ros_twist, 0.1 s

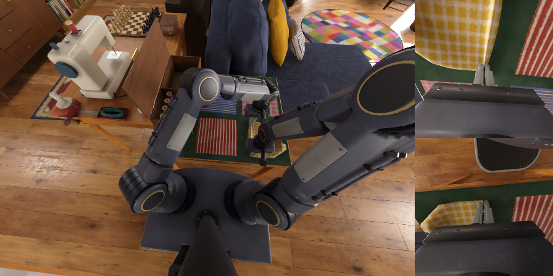R 278 -190 15, 0 0 -100, -2 100 0, 2. L 461 -191 14, 0 0 -100, -1 100 0, 2. Base. Head 6 64. Camera 34 5 654, 43 4 -90, 10 -99 0

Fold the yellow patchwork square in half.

right_twist: {linear: {x: 0.000, y: -0.012, z: 0.117}, angular: {x: 0.00, y: 0.00, z: 0.00}}
right_gripper: {position: 0.003}
left_twist: {linear: {x: 0.000, y: -0.013, z: 0.107}, angular: {x: 0.00, y: 0.00, z: 0.00}}
left_gripper: {position: 0.003}
cmd_vel: {linear: {x: 0.000, y: 0.000}, angular: {z: 0.00}}
head: {pan: 0.00, tilt: 0.00}
